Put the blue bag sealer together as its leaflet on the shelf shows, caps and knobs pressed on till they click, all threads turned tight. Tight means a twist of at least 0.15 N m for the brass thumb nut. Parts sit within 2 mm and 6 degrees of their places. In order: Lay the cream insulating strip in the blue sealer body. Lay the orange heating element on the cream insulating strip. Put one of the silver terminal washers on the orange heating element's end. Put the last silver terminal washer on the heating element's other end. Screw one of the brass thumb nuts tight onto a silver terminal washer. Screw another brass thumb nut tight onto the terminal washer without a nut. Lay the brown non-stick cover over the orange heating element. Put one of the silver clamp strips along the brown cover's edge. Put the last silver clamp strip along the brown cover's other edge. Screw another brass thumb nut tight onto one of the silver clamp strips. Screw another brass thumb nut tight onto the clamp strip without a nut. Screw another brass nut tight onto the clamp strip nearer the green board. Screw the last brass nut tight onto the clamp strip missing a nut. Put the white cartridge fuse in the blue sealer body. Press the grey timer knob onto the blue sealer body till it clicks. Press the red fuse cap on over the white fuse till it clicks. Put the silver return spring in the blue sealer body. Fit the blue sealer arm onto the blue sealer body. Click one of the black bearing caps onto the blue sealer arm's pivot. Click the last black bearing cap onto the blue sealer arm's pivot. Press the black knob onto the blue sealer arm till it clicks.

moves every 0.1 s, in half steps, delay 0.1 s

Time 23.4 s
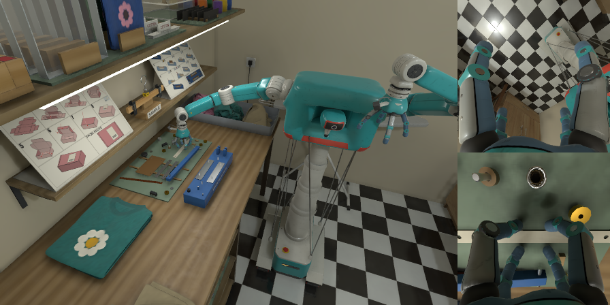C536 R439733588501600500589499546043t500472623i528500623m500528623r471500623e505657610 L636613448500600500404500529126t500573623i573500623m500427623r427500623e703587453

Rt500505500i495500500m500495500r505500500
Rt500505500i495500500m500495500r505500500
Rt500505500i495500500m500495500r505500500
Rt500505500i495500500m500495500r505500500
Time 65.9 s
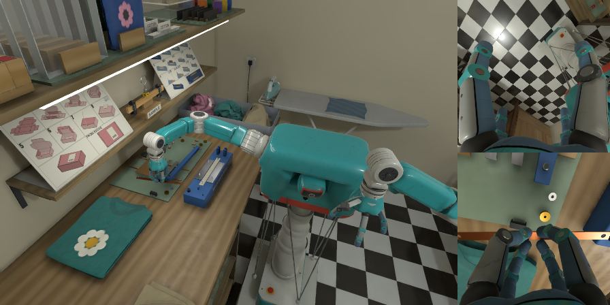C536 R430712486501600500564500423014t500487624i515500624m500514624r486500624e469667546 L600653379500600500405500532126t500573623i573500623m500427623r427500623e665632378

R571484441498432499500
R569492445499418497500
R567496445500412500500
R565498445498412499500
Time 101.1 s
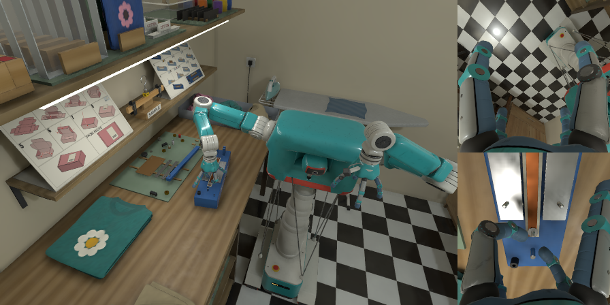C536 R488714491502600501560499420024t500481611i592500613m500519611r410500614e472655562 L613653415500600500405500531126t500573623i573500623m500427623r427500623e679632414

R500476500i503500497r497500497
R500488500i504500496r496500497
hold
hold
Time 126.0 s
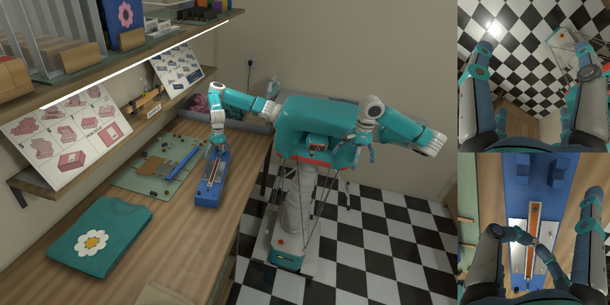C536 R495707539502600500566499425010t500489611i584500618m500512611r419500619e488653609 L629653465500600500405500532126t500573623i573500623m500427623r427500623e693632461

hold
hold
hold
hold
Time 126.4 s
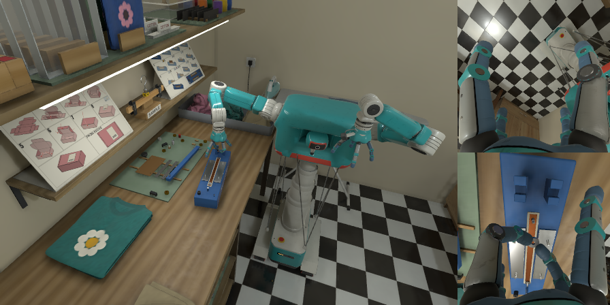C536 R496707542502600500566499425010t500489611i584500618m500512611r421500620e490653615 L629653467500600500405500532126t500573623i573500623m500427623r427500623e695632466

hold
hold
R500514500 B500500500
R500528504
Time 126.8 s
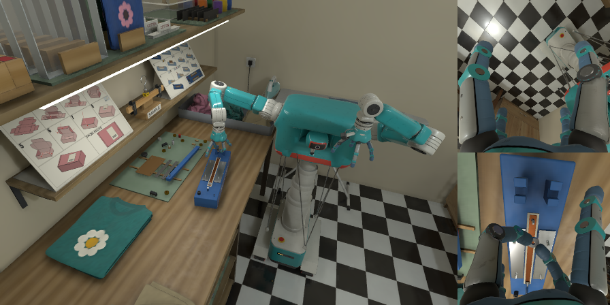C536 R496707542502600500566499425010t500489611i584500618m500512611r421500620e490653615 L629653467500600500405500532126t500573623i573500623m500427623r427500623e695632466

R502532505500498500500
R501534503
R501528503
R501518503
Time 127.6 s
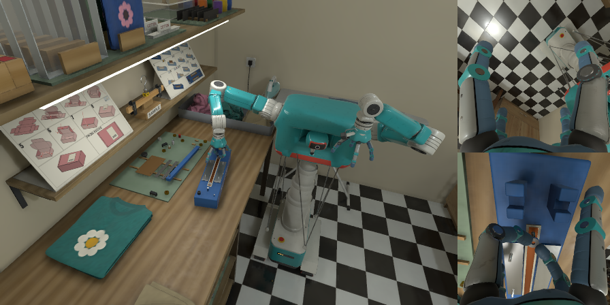C536 R496717543502600500567499425010t500489611i584500618m500512611r421500620e490653615 L629653467500600500405500532126t500573623i573500623m500427623r427500623e695632466

R501498503
R501500503
R503504504
R504506502
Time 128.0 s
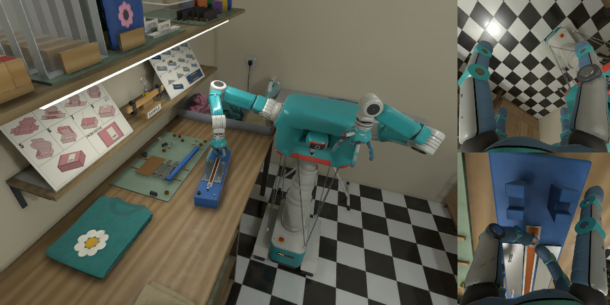C536 R496717543502600500567499425010t500489611i584500618m500512611r421500620e490653615 L629653467500600500405500532126t500573623i573500623m500427623r427500623e695632466

R502508501
R500508500501500503500
R499506502
R499506502500500500500
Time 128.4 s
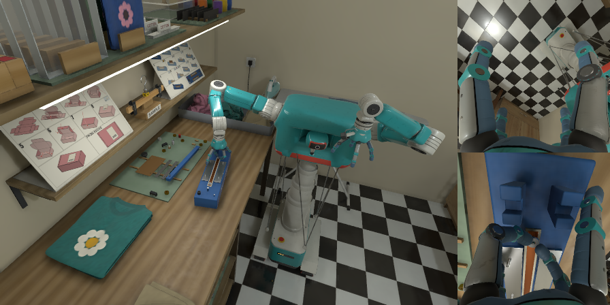C536 R496720543501600501567500425010t500489611i584500618m500512611r421500620e490652614 L629653467500600500405500532126t500573623i573500623m500427623r427500623e695632466

R501508503t500501499i504500497m500496497r499500500
R502510501t500502499i505500497r499500499
R502508501m500495497
R502498501500500500500t500503498m500494497r502500501
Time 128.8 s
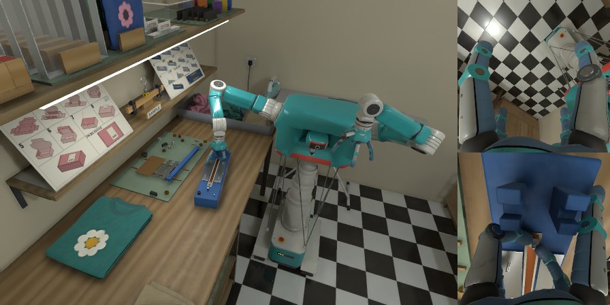C536 R496721543501600500566500425010t500488611i586500617m500512611r417500618e490652614 L629653467500600500405500532126t500573623i573500623m500427623r427500623e695632466

Ri501500499r503500502
hold
Ri498500501
Ri497500502r504500502
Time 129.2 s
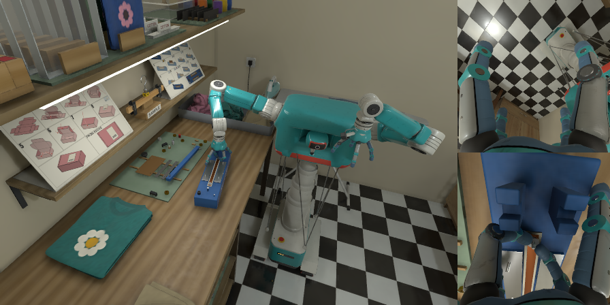C536 R496721543501600500566500425010t500488611i587500616m500511611r417500618e490652614 L629653467500600500405500532126t500573623i573500623m500427623r427500623e695632466

Ri496500502
hold
Ri498500501m500495497r503500502
Rt500501499i500500501m500498498r501500501
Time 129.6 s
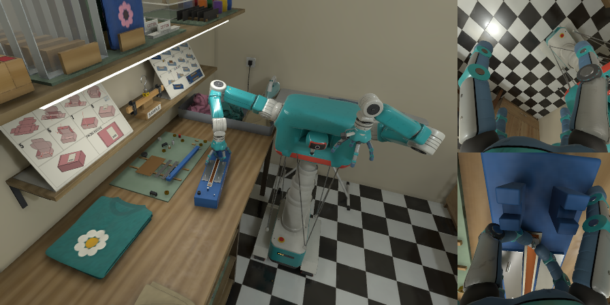C536 R496721543501600500566500425010t500488611i583500618m500511611r417500618e490652614 L629653467500600500405500532126t500573623i573500623m500427623r427500623e695632466

Rt500499500i502500499m500501500r501500500
Rt500498500m500502500r501500500
Rt500497500m500504500r501500500
Rt500495500m500505500
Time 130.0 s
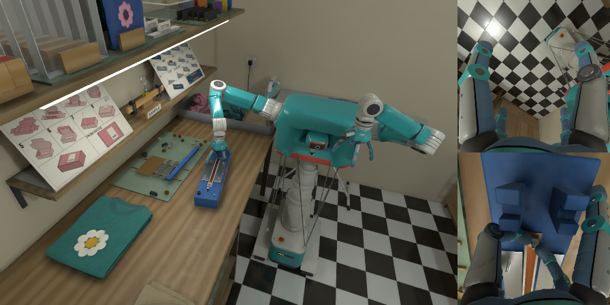C536 R496721543501600500566500425012t500487611i585500617m500512611r416500617e490652614 L629653467500600500405500532126t500573623i573500623m500427623r427500623e695632466

Ri504500497m500505500r498500499
Ri507500495r491500495
Ri508500494r491500494
Ri507500494r491500493
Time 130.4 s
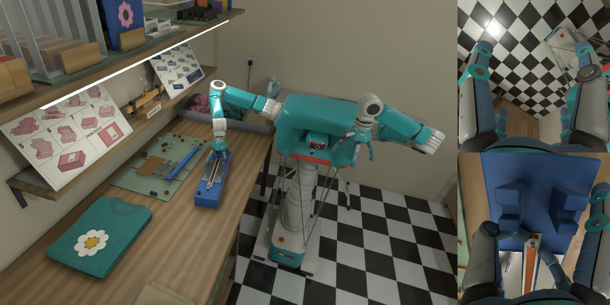C536 R496721543501600500566500425021t500483611i589500614m500517611r411500614e490652614 L629653467500600500405500532126t500573623i573500623m500427623r427500623e695632466

Ri505500496
Rr496500497
hold
Rt500498500m500502500
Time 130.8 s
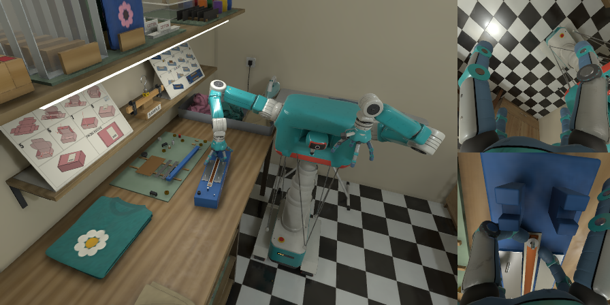C536 R496721543501600500566500425022t500482611i596500609m500518611r407500611e490652614 L629653467500600500405500532126t500573623i573500623m500427623r427500623e695632466

R500492500r498500498
R499484502m500501500
R501478503i500500499
R502472501
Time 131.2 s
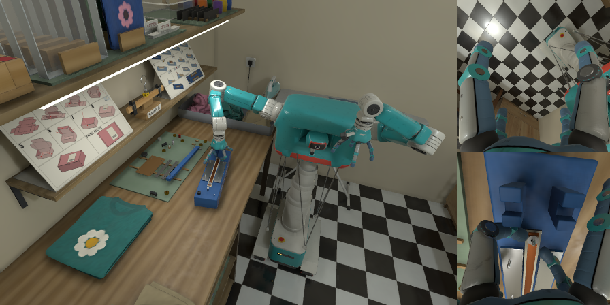C536 R496719543501600500566500425025t500481611i596500609m500519611r404500609e490652614 L629653467500600500405500532126t500573623i573500623m500427623r427500623e695632466

R500462500i501500499
R500450500
R501448503
R501450503
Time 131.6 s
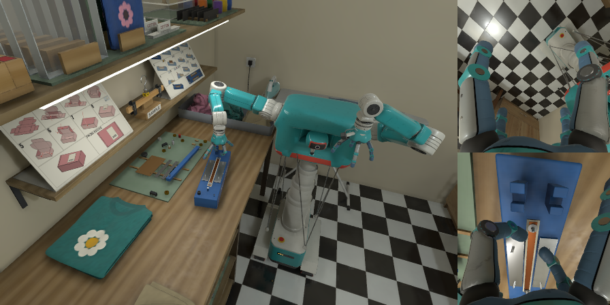C536 R496712543501600500567500425025t500480611i597500608m500519611r404500609e490654615 L629653467500600500405500532126t500573623i573500623m500427623r427500623e695632466

R500460500501500498500
R500472500
R500484500
hold
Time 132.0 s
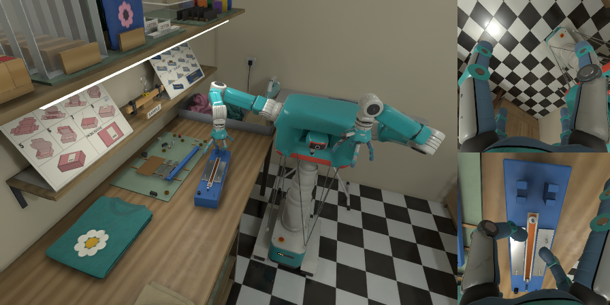C536 R496704543501600501567500425025t500480611i597500608m500519611r404500609e490654615 L629653467500600500405500532126t500573623i573500623m500427623r427500623e695632466

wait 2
Rt500497503i498500502m500503503r502500501
Rt500484511i492500507m500517511r508500506
Rt500466514i483500512m500537514r516500511
Rt500458510i479500513m500543510r520500512
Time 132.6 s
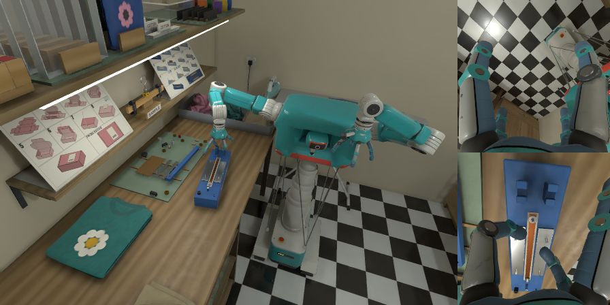C536 R496703543501600501567500425034t500476615i595500610m500523615r407500610e490654615 L629653467500600500405500532126t500573623i573500623m500427623r427500623e695632466

Rt500465502i483500509m500538501r517500509
Rt500478497r510500505
hold
Rt500495499
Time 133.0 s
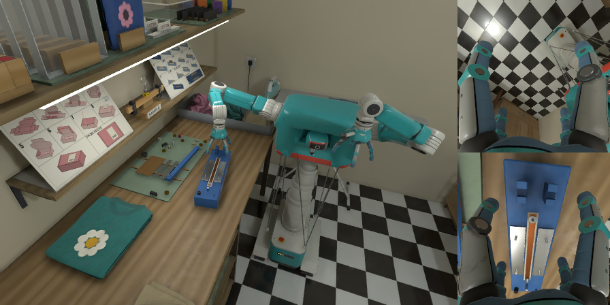C536 R496703543501600501567500425123t500432624i574500622m500568624r426500622e490654615 L629653467500600500405500532126t500573623i573500623m500427623r427500623e695632466

Rt500500501i497500501m500499500r503500501
R494496506500486500500t500513500i489500500m500489500r511500500
R488498514500466500500t500512500i487500500m500488500r513500500
R478498524500444500500t500510499i489500500m500489500r511500500
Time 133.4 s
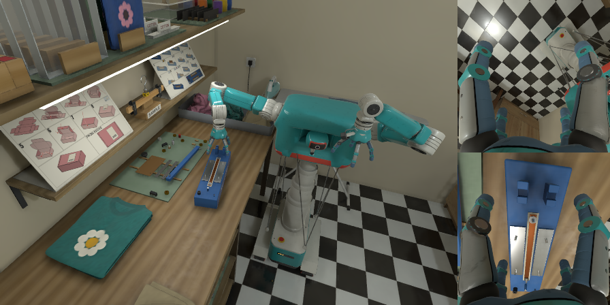C536 R495703544501600501570500428124t500431624i570500624m500568623r431500624e490654616 L629653467500600500405500532126t500573623i573500623m500427623r427500623e695632466

R467498530500426500500t500506500i489500500m500489500r511500500e506526526
R464498533499416502500t500505500i488500500m500489500r512500500e508528527
R465498535500412500500t500505500i489500500m500489500r511500500e509528525
R465496535500410500500t500506500i489500500m500489500r511500500
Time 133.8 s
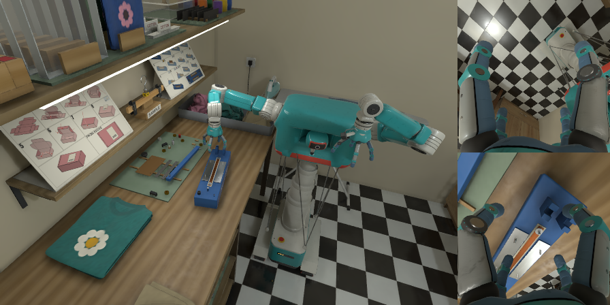C536 R489703549501600501596499472097t500443624i554500623m500554623r446500623e491660621 L629653467500600500405500532126t500573623i573500623m500427623r427500623e695632466

R463498534500410500500t500507500i489500500m500489500r512500500
R463498534500410500500t500508500i488500500m500488500r512500500e511512522
R464498537500410500500t500508500i488500500m500488500r512500500e512498523
R465498535499410502500t500509500i488500500m500488500r512500500e512504523
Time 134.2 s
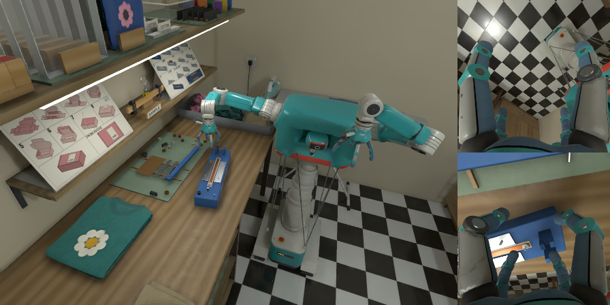C536 R481703557501600501592498539077t500451624i542500623m500541623r459500623e493665626 L629653467500600500405500532126t500573623i573500623m500427623r427500623e695633466

R463498534499408502500t500509500i487500500m500487500r512500500
R463498534500408500500t500512500i489500500m500494500r508500500
R463498534500410500500t500513500i494500500m500494500r506500500
R465498535502410501500t500513500i496500500m500496500r504500500
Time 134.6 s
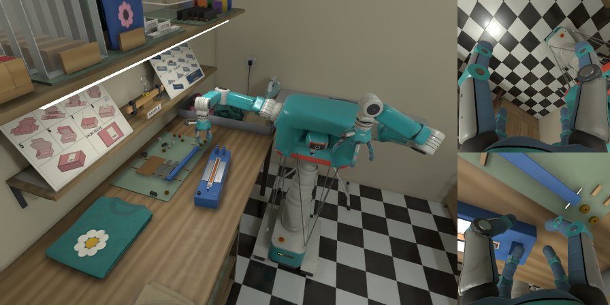C536 R473703564501600501546499589052t500462624i528500624m500528624r472500624e496667630 L629653467500600500405500532126t500573623i573500623m500427623r427500623e695632466

R465498535499410502500t500507498i488500496m500487496r512500496
R466498532500418500500t500501500i499500500m500498500r502500500e510488515 Le498500499
R471498527502430501500t500503500i501500500e508478514
R480496519501446503500m500504501e505488507
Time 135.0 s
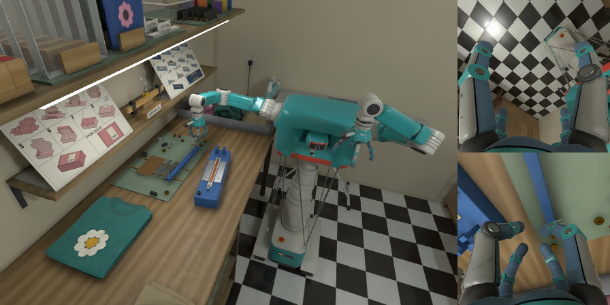C536 R465703570500600500490500599033t500474623i520500622m500521622r479500622e498669633 L629653467500600500405500532126t500573623i573500623m500427623r427500623e695632466

R488498514500464500500
R493498508500482500500r499500500
R496496503500494500500
hold
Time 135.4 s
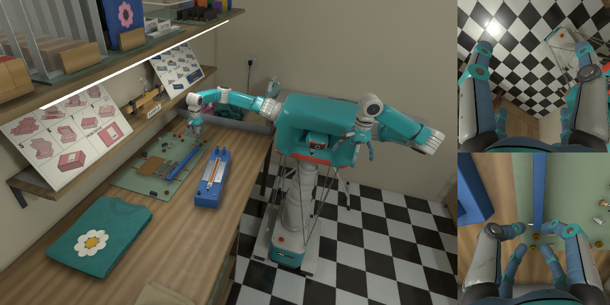C536 R461703574500600501455499589034t500476623i523500623m500524623r477500623e498667634 L629653467500600500405500532126t500573623i573500623m500427623r427500623e695632466

R502498501
hold
B494500500
B482500500
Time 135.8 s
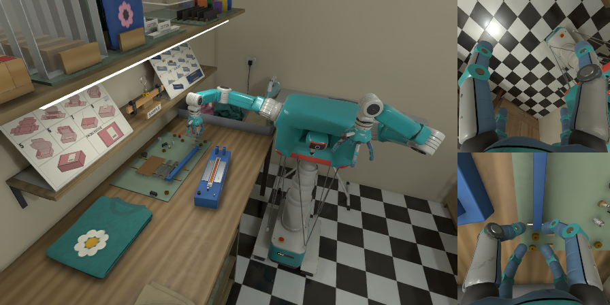C536 R461703574500600501455499589034t500476623i524500623m500524623r476500623e498667634 L629653467500600500405500532126t500573623i573500623m500427623r427500623e695632466

B468500500
B456500500
B449500499
B448500499
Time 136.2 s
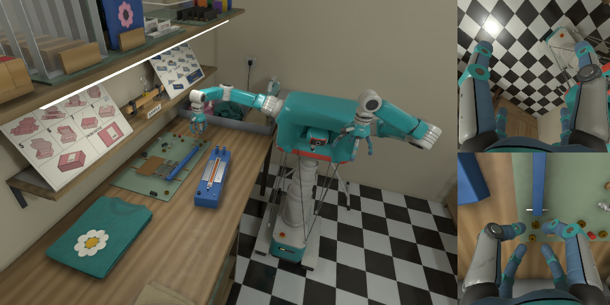C536 R465703587500600501455499589034t500476623i524500623m500524623r476500623e503667647 L633653480500600500405500532126t500573623i573500623m500427623r427500623e699632478

B453500499
B463500499
B477500499
hold
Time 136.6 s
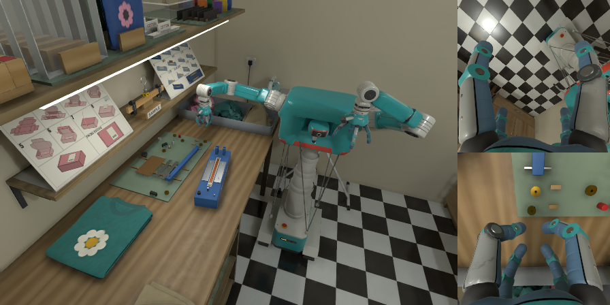C536 R472703606500600500455499589034t500476623i524500623m500524623r476500623e509667666 L640653499500600500405500532126t500573623i573500623m500427623r427500623e705632497

hold
hold
hold
hold
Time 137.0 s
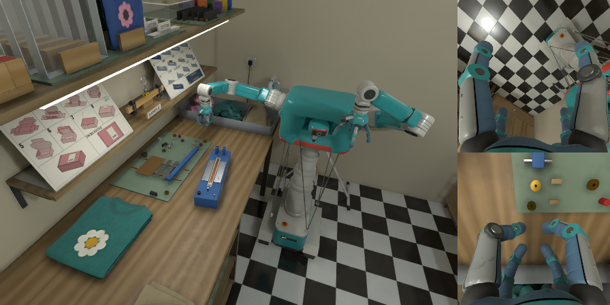C536 R472703607500600501455499589034t500476623i524500623m500524623r476500623e509667668 L640653500500600500405500532126t500573623i573500623m500427623r427500623e706632499

hold
R500522496 B500500500
R499548493
R500574488
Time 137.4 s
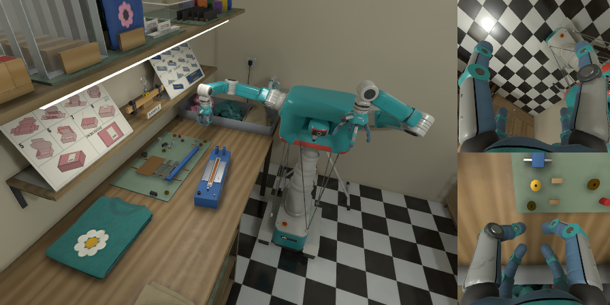C536 R473705607500600501455499589034t500476623i524500623m500524623r476500623e510668668 L641653501500600500405500532126t500573623i573500623m500427623r427500623e706632499

R500590484
R500586488499498502500
R500570496
R502550501
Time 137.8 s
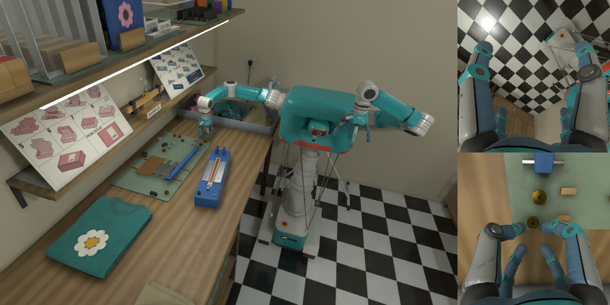C536 R472723604499600501454499589034t500476623i524500623m500524623r476500623e509671667 L640653501500600500405500532126t500573623i573500623m500427623r427500623e706632499

R502532501
R502514501
hold
hold
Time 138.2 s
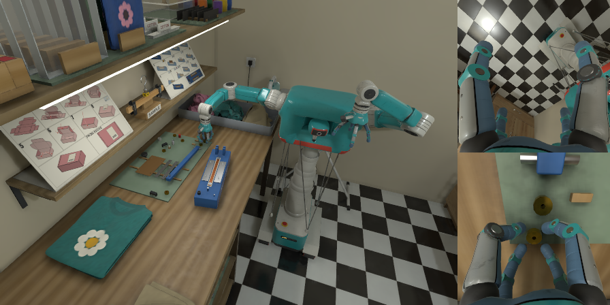C536 R473732604499600501454499589034t500476623i524500623m500524623r476500623e509673667 L641653501500600500405500532126t500573623i573500623m500427623r427500623e706632499

hold
R497502501
R497506501t500505500i496500500m500496500r505500500
R499504502i495500500
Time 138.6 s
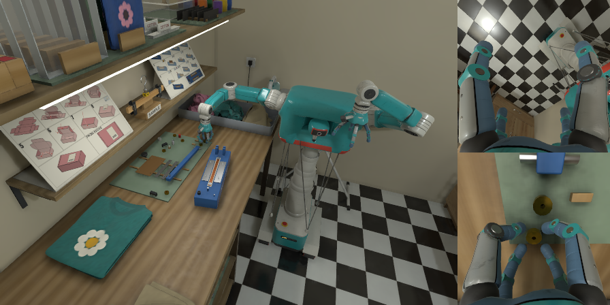C536 R472732604499600500454499589034t500476623i524500623m500524623r476500623e509674667 L641653501500600500405500532126t500573623i573500623m500427623r427500623e706632499

Rt500506500m500496500r505500500
Rt500506500i495500500m500495500r506500500
R500498500t500506500i495500500m500495500r506500500
Rt500506500i495500500m500495500r506500500
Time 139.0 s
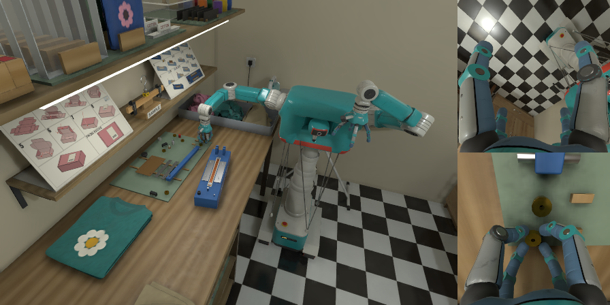C536 R472733604499600500454499589023t500483624i519500623m500519623r482500623e509674667 L641653501500600500405500532126t500573623i573500623m500427623r427500623e706632499

Rt500501500i495500500m500497500r501500500
Rt500504498i495500498m500495498r506500497
Rt500511494i486500493m500485493r515500492
Rt500516490i479500487m500478487r523500486
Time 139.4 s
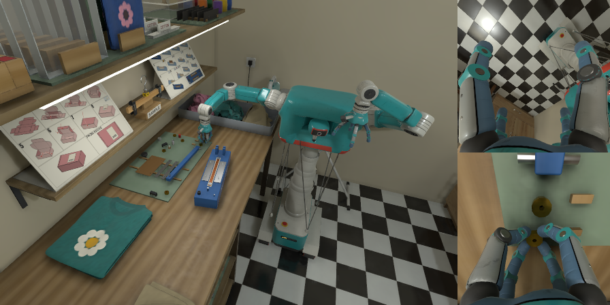C536 R472733604499600500454499589019t500485624i516500624m500517624r484500624e509674667 L641653501500600500405500532126t500573623i573500623m500427623r427500623e706632499

Rt500513493i483500490m500482490r519500490
hold
Ri484500491r518500490
Rt500512494
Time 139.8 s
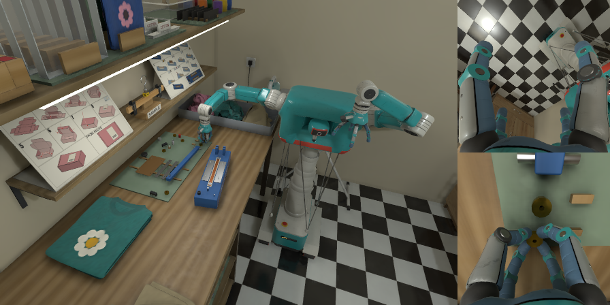C536 R472733604499600500454499589016t500487623i515500623m500516623r485500623e509674667 L641653501500600500405500532126t500573623i573500623m500427623r427500623e706632499

hold
R502496501
R502490501
R501480498
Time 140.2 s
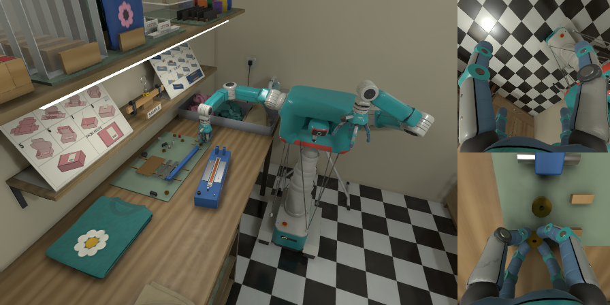C536 R472733604499600500454499589016t500487623i515500623m500516623r485500623e509674667 L641653501500600500405500532126t500573623i573500623m500427623r427500623e706632499

R506460489
R513442477
R524436456
R533436436
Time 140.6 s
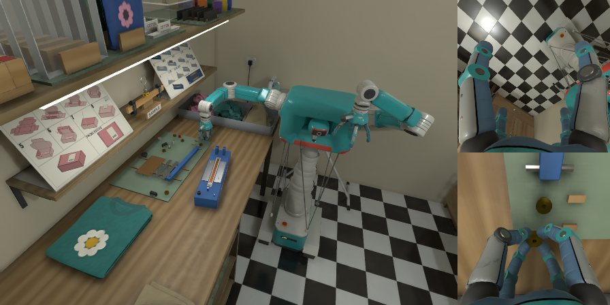C536 R474725602499600500454499589016t500487623i515500623m500516623r485500623e508671666 L641653501500600500405500532126t500573623i573500623m500427623r427500623e706632499

R537438429
R538440427
R538442427499498497500
R539446426499490497500
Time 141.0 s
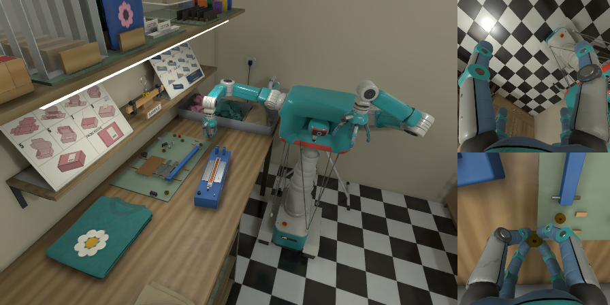C536 R481712587499600501454499589016t500487623i515500623m500516623r485500623e503663656 L641653501500600500405500532126t500573623i573500623m500427623r427500623e706632499

R540460424498466499500e489428437
R543476423498438499500
R543488423500422500500t500513493i483500490m499482490
R539494426499418502500t500514492i481500489m499480488r521500488
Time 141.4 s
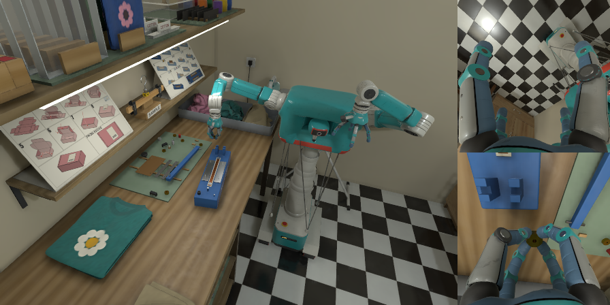C536 R490704570500600501433499574016t500487623i515500623m500516623r485500623e500648642 L641653501500600500405500532126t500573623i573500623m500427623r427500623e706632499

R533498436498426499500t500516491i479500487m499478487r523500486
R528498449498438499500t500517490i478500486m499477486r524500485e515458444
R520496463498456499500t500514492i481500489m499480489r521500488
R513496477498472499500t500512494i484500492m499483491r517500491
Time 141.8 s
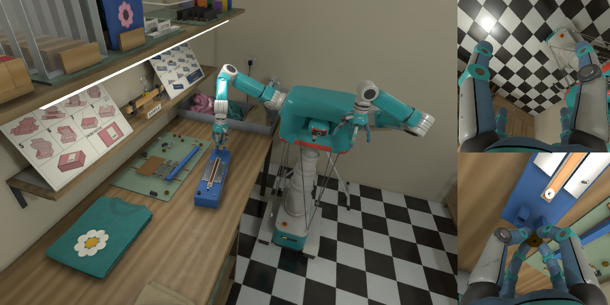C536 R497703557500600501406499533015t500487623i514500623m500516623r486500623e504633626 L641653501500600500405500532126t500573623i573500623m500427623r427500623e706632499

R506496489497486501500m499483491
Ri484500491m499483491
R501498503500500500500t500512493m499483491
hold
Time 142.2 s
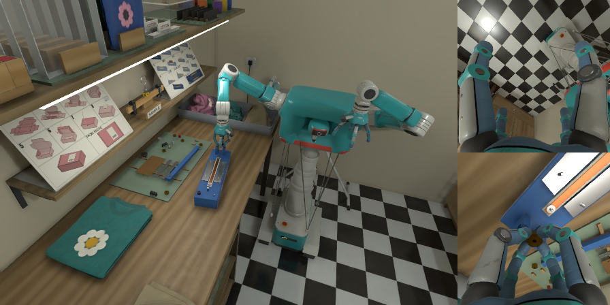C536 R499703553500600499401500515016t500487623i515500623m500516623r485500623e505631623 L641653501500600500405500532126t500573623i573500623m500427623r427500623e706632499

B501500500
B509500502
B519500505
B524500507
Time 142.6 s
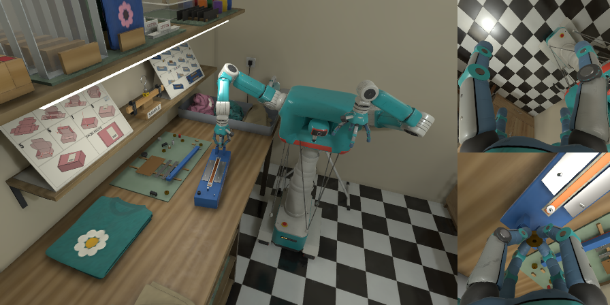C536 R499703552500600499401500515016t500487623i515500623m500516623r485500623e504631621 L640653500500600500405500532126t500573623i573500623m500427623r427500623e705632498

B518500507
hold
hold
hold
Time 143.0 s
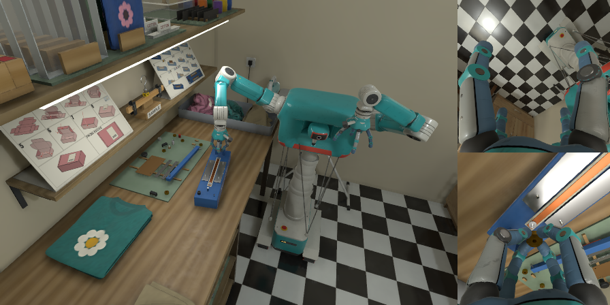C536 R497704541500600500401500514016t500487623i515500623m500516623r485500623e501631613 L639654492500600501405500530126t500573623i573500623m500427623r427500623e705633492

hold
hold
hold
hold
